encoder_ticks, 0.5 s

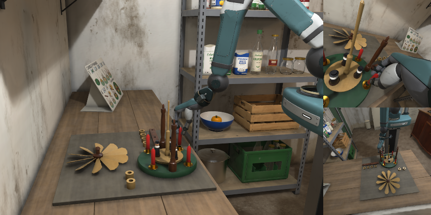R joints 27 38 134 -31 20, 473 -180 114, 14 16 -98, 74 -68 0, 8, tips 15 34 124, 24 55 126, 6 59 125. Torso joints 712. Camera 608 848 521, -6 -96 -29, -100 5 2
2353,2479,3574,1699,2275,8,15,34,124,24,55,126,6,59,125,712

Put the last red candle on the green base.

2353,2489,3556,1728,2282,0,15,37,124,24,53,125,6,58,125,712
